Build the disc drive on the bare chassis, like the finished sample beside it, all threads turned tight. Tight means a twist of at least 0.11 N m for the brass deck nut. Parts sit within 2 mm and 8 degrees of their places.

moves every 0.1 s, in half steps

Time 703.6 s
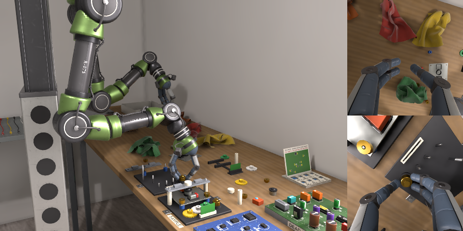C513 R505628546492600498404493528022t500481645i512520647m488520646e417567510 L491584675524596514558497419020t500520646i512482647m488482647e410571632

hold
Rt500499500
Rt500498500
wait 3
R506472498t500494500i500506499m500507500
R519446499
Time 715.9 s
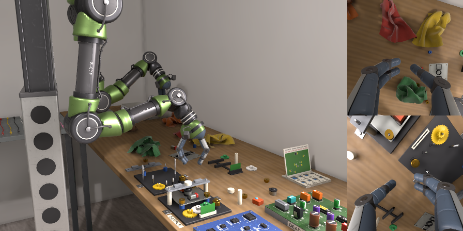C513 R516614552497600497404498528037t500472646i512527647m488527647e424570513 L491584675524596514558497419020t500520646i512482647m488482647e410571632

R638496560502512499500
R640496561504512499500
R640498561504512499500
R638498560503512497500
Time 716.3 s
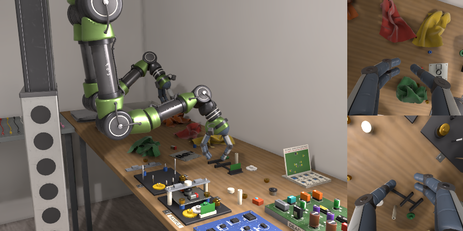C513 R539614563497600498406498534037t500472646i512527647m488527647e447571527 L491584675524596514558497419020t500520646i512482647m488482647e410571632

R630498558503512497500
R623500555503510497500
R614502549502510499500
R606506544502508499500
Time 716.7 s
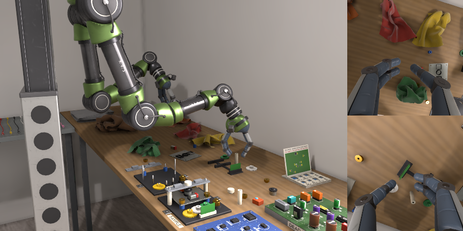C513 R560615572497600500408498540037t500472646i512527647m488527647e467567537 L491584675524596514558497419020t500520646i512482647m488482647e410571632

R596512542502508499500
R585518535503508497500
R565524528
R542528518501504497500
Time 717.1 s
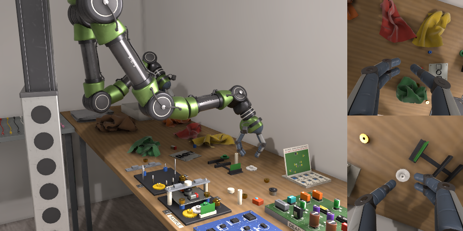C513 R573618578498600501410498543037t500472646i512527647m488527647e481560545 L491584675524596514558497419020t500520646i512482647m488482647e410571632

R521524509
R508516503
R500508500
hold
